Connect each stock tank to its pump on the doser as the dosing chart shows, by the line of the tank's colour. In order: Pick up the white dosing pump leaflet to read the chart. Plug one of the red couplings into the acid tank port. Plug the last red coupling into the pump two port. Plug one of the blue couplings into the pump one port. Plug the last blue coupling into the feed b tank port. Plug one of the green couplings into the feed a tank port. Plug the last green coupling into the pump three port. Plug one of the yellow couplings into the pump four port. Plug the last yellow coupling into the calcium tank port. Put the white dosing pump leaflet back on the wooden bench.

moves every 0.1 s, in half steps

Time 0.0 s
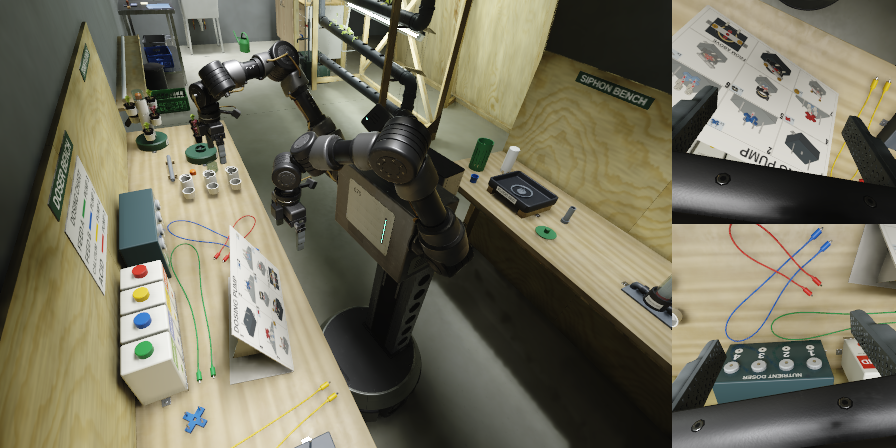C542 R406663517500600500556500417110e460593552 L477674431500600500556500417110e537584401

hold
R500496500 L500496500
R500486500e500486500 L500486500e500486500
R500472500e500472500 L500472500e500472500
R501458498e500458500 L501458498e500458500
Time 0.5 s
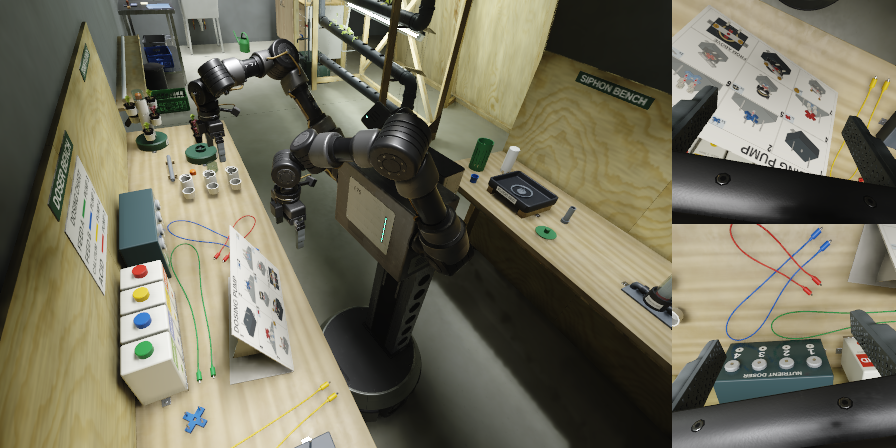C542 R406660517500600500556500417110e460590552 L477671431500600500556500417110e537582401

R503448500e503452497 L503450500e503454500
R503444500e504450495 L502444501e504450501
R500444500e504450495 L500444500e503452503
R500452500e500454500 L500452500e500454500
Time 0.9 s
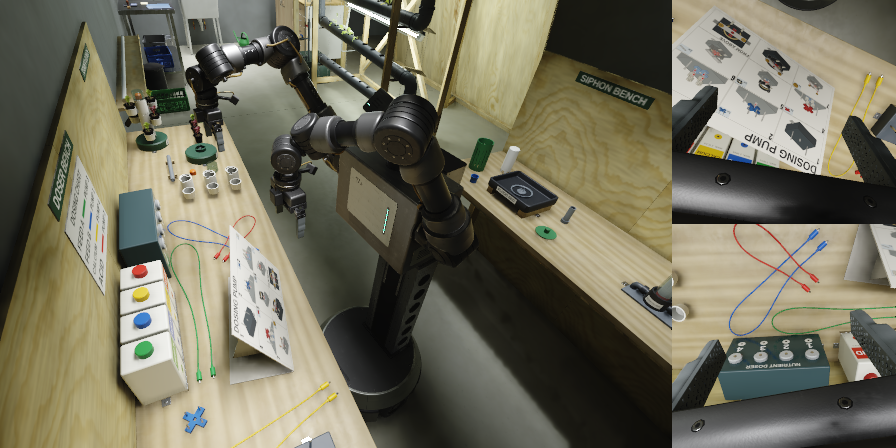C542 R407650517500600500556500417110e461581551 L477661432500600500556500417110e538573402

R500456500e499454502 L500456500e498454499
R500456500e499454502 L500458500e498454499
R500454500e500454500 L500454500e500452500
R500454500e500454500 L501454498e500454500
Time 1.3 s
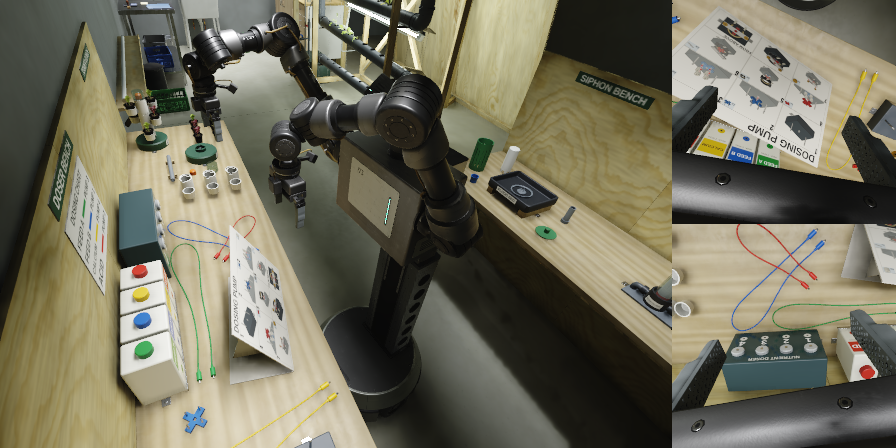C542 R406641517500600500556500417110e461572551 L477653431500600500556500417110e537564401

R501452498e500454500 L501452498e502454501
R501454498e500454500 L500454500e500454500
R500454500e500454500 L500454500e500454500
R500456500e499454502 L500456500e498454499
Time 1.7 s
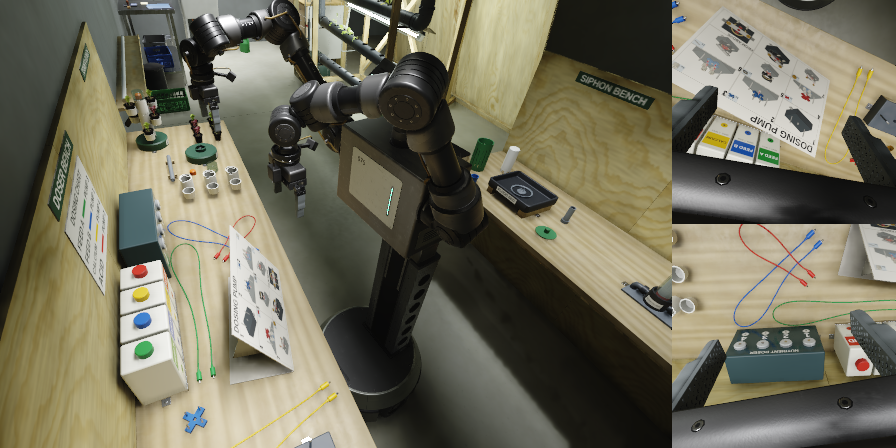C542 R406632517500600500556500417110e461563551 L477643431500600500556500417110e537555402

R500456500e499454502 L500456500e498454499
R500462500e496458505 L500462500e496456499
R500474500e495468506 L502474501e494466498
hold
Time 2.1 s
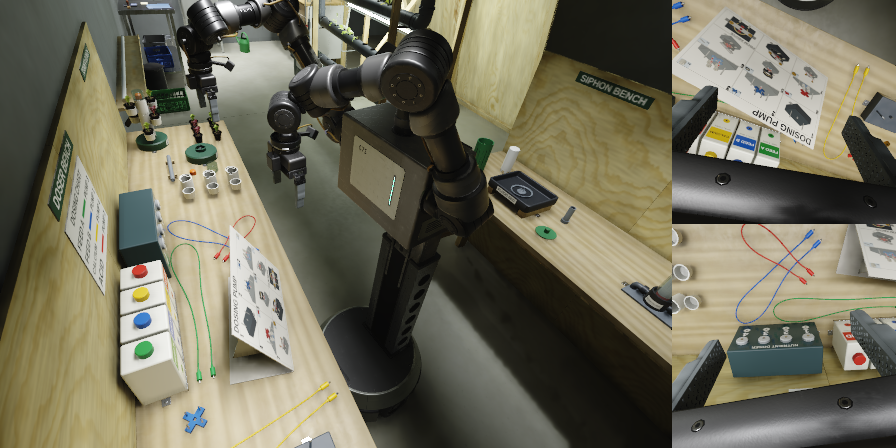C542 R406625517500600500556500417110e460555552 L477636431500600500556500417110e537547401

hold
hold
hold
L501498498
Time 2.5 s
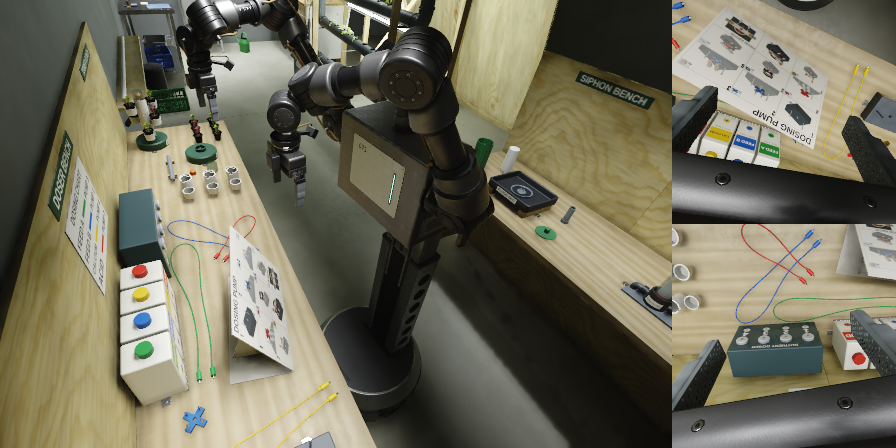C542 R406625517500600500556500417110e460554552 L477636432500600500556500417110e536546401

R503496500
R502498501
R500500506
R500502513497498500500
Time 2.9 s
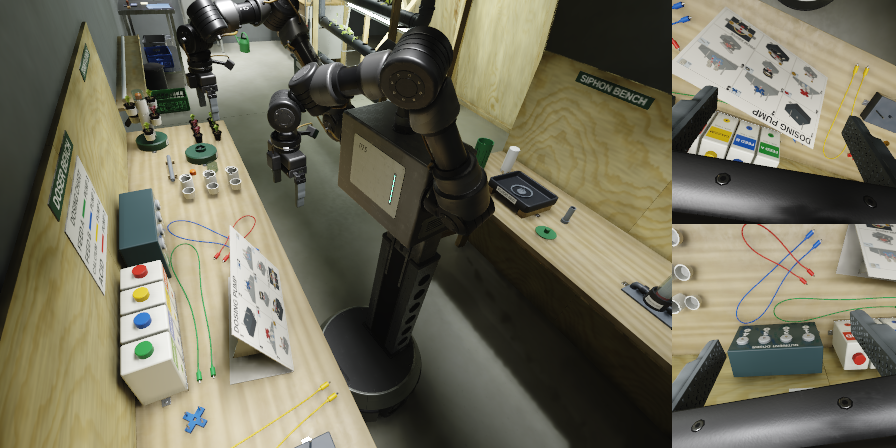C542 R406625518500600500556500417110e460554552 L477636431500600500556500417110e537546401

R501504524494496500500
R501508533493494502500
R504512542490492502500e515514547
R504518548490490502500e519518555
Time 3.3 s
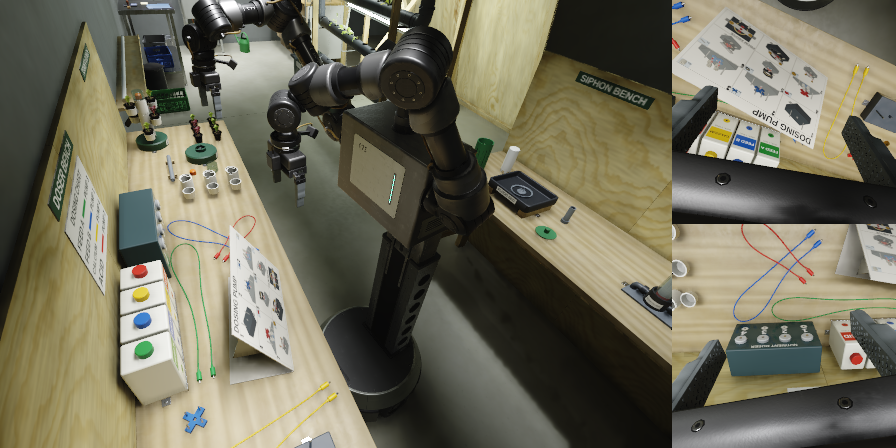C542 R407627525499600495560496420110e462557559 L477636431500600500556500417110e537546401

R506524552487488503500e520526564
R506532555485486503500e519536574
R508542556483484504500e520544579
R509552555482482503500e520554582
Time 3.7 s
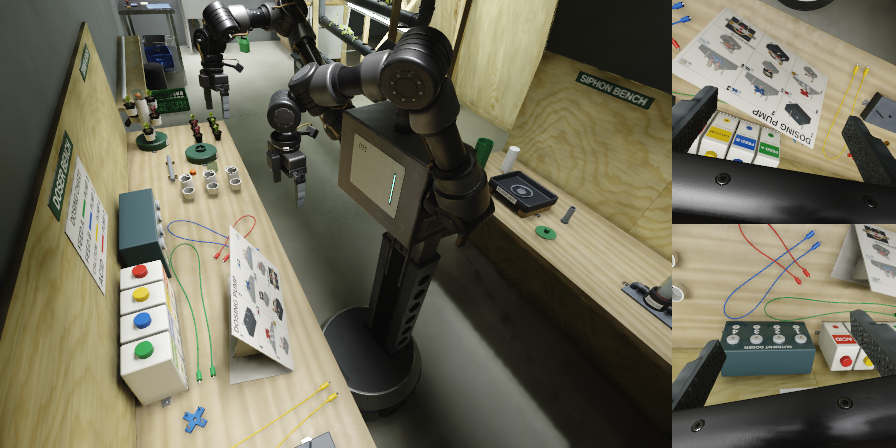C542 R408634535498599484567490427110e466563573 L477636431500600500556500417110e537546401

R511562549481478505500e518566581
R512572542479476506500e514578580
R512582529479472506500e511588577
R511592515478470508500
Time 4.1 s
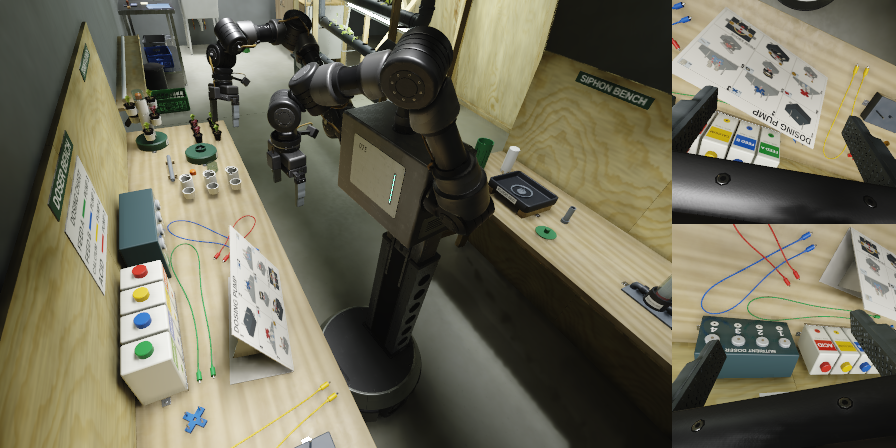C542 R410648542498595470579483441110e469578588 L477636432500600500556500417110e537546401

R513600497479466509500
R511604478478464510500e489612551
R512606455478458513500e479618537
R513604432479452516500e468622523
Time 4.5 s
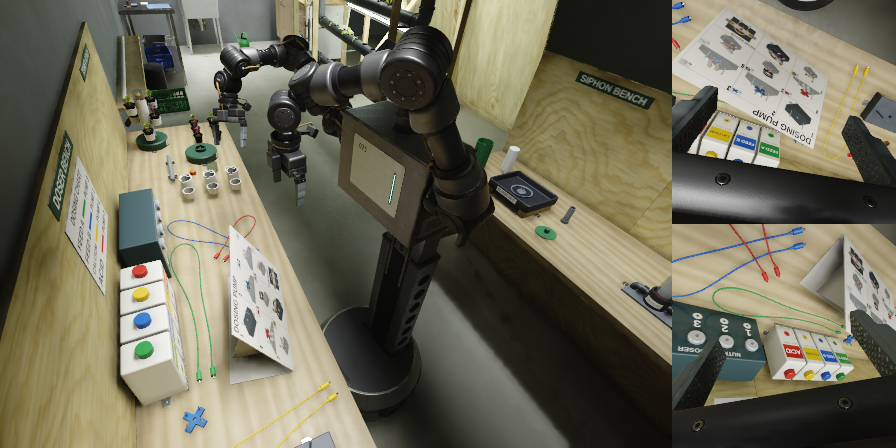C542 R412668537501590456593483467110e467599599 L477636432500600500556500417110e537546401

R515598408479448519500e456618502
R517586386479444522500e446614486
R520574371479440525500e436604470
R525560359481436529500e429594454
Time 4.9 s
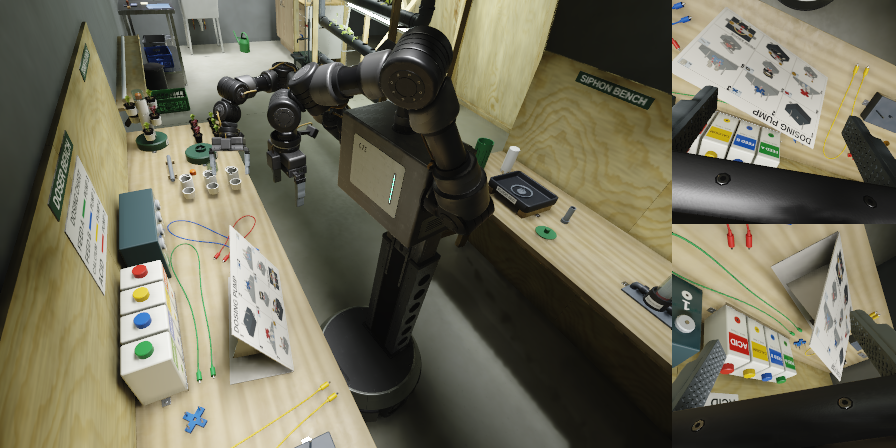C542 R415685515507583445600495506110e458621597 L477636432500600500556500417110e537546401

R528548351481434531500e425576440 Le499500502
R533536352485432534500e418560426
R534524354488430539500e420542415
R535516362492432543500e419522406
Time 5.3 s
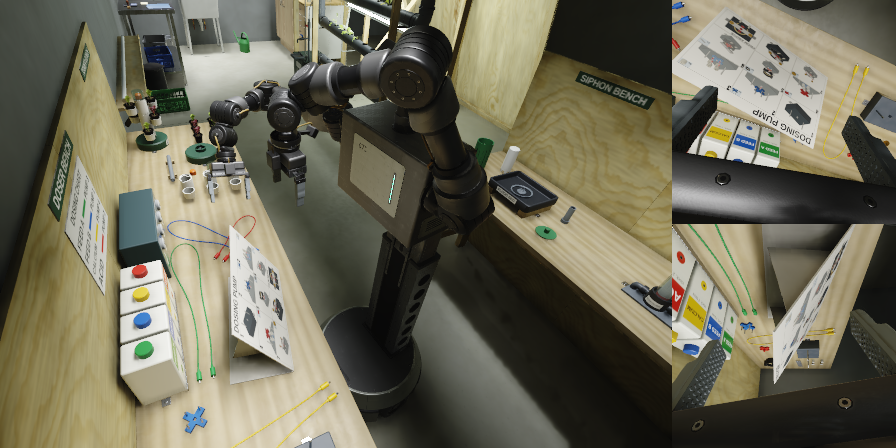C542 R421692487514581442584521550110e442634583 L477636432500600500556500417110e537546401

R530512377498434546500e426506401
R525508393503436549500e430486397
R520504407506436552500e437472395
R513502422509438552500e444456398
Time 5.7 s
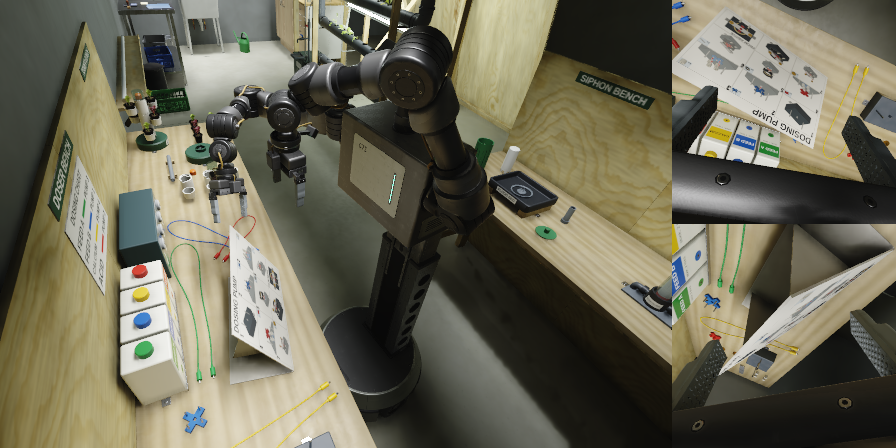C542 R426693466510586450545541579110e429633564 L477636431500600500556500417110e537546401

R504496436513440553500e455444402
R495492446515444554500e465438405
R488486458515448554500e477428413
R483484467517452551500e483426423
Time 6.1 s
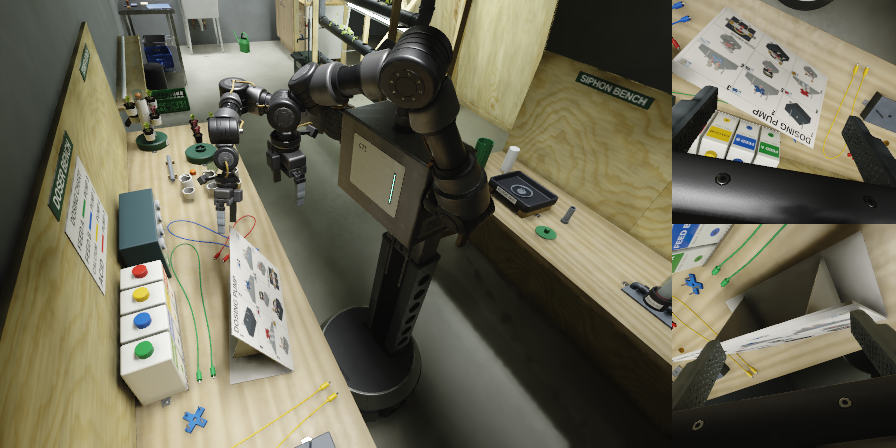C542 R424692456495592460497540592110e421621546 L477636431500600500556500417110e537546401

R478480476519456549500e492426425
R474476481518460547500e498426433
R471474488518464544500e505428441
R470472493518468538500e509436452
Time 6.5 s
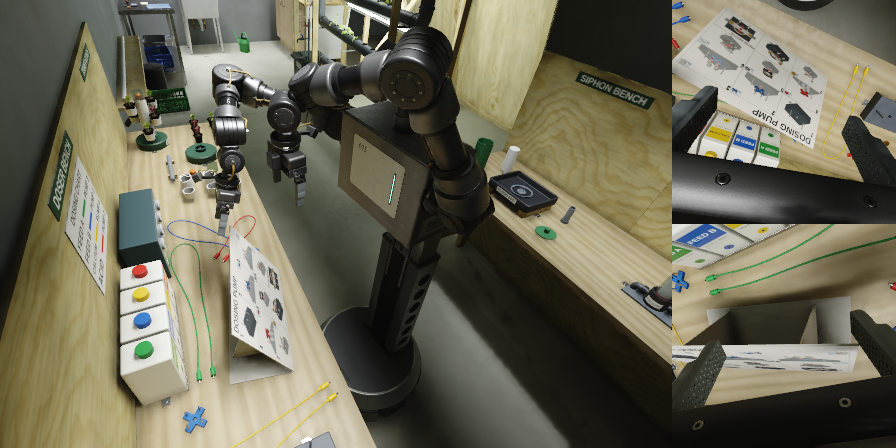C542 R419687453477592468463522590110e421607533 L477636431500600500556500417110e537546401

R473472495516472534500e511444459
R476476498514478530500e511452465
R477478499512482526500e510460469
R482480500510486519500e509468476
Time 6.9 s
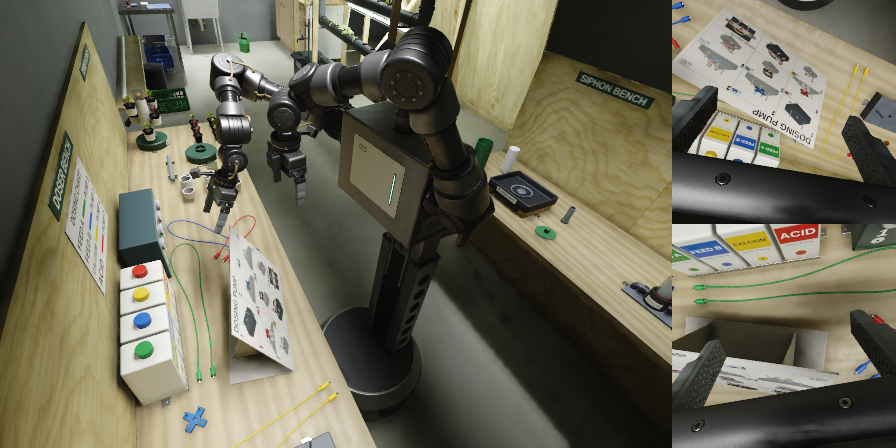C542 R414683453464589472447505585110e423597526 L477636431500600500556500417110e537546401

R486484501508490515500e507476485
R492490501e505484491
R497496500502498504500
hold
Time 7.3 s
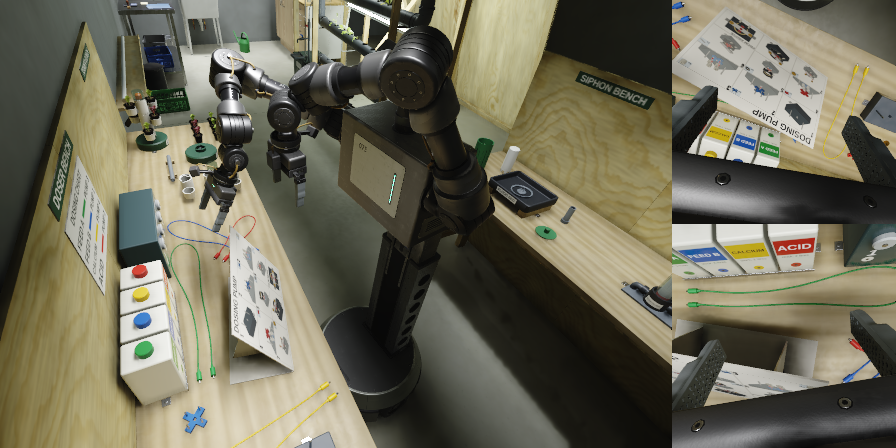C542 R413681453460588473444500583110e424594524 L477636431500600500556500417110e537546401

R500500500
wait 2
R504500493498494499500 L502502494500494500500
R506502487495486496460 L503506487501486498460
R511504475492474494460 L505514475503474497460
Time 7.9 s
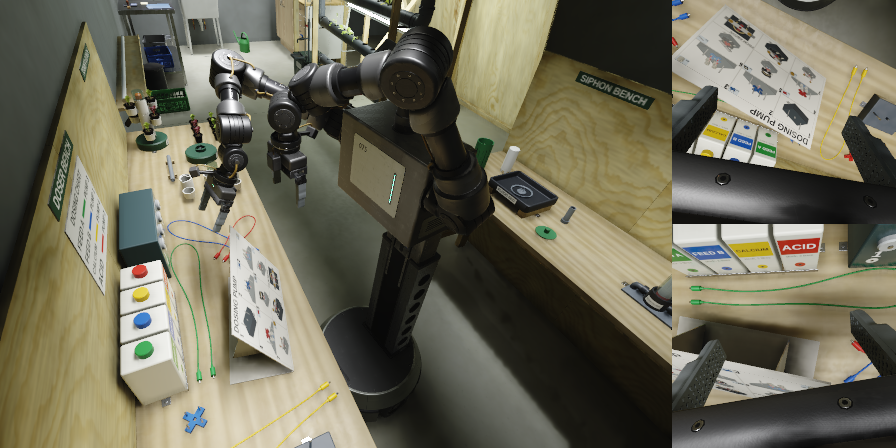C542 R413681452462588470441501581110e423595525 L478636430500600500559500419110e536546400

R517506464488464490460 L505520463504460495460
R523508451486450483460 L507528451508446494460
R529508441484440479460 L509532440509434492460
R531508435484432476473e492542519 L510536432511428493460
